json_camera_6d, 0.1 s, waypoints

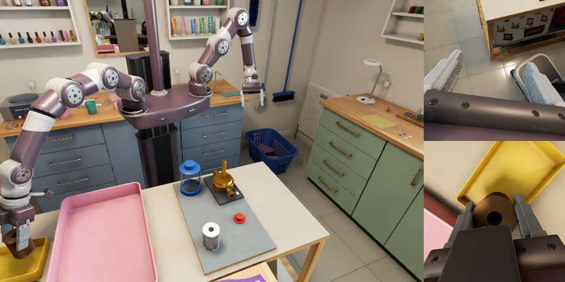R -601 306 731, -16 97 18, -92 -22 33, 58. L 226 -201 1337, 4 99 -13, -100 5 8, 94. Base. Camera 1654, 1 -84 -54
{"right": {"position": [-0.601, 0.306, 0.731], "rotation": [-0.357, 0.116, -0.927, -0.920, -0.218, 0.327], "gripper": 0.058}, "left": {"position": [0.226, -0.201, 1.337], "rotation": [-0.083, -0.123, -0.989, -0.996, 0.053, 0.077], "gripper": 0.094}, "base": [0.000, 0.000, 0.000]}

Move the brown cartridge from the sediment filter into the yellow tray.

{"right": {"position": [-0.610, 0.330, 0.738], "rotation": [-0.359, 0.117, -0.926, -0.918, -0.226, 0.327], "gripper": 0.055}, "left": {"position": [0.226, -0.201, 1.337], "rotation": [-0.083, -0.124, -0.989, -0.996, 0.053, 0.077], "gripper": 0.094}, "base": [0.000, 0.000, 0.000]}
